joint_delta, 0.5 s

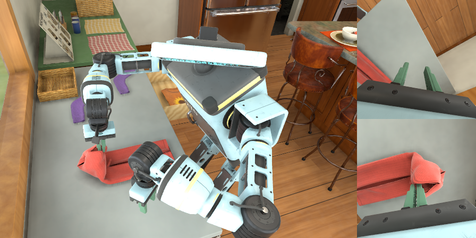R joints 115 24 -88 97 -95 92 -7, 507 -77 928, 5 -2 -100, 99 -16 5, 4. L joints 114 55 -76 115 94 -101 5, 454 264 990, 0 0 -100, 82 58 0, 40. Torso joints 406. Base. Camera 628 698 1741, -39 -65 -65, -88 48 5

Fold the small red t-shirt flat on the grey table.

R515515505644482518627496 B500500500
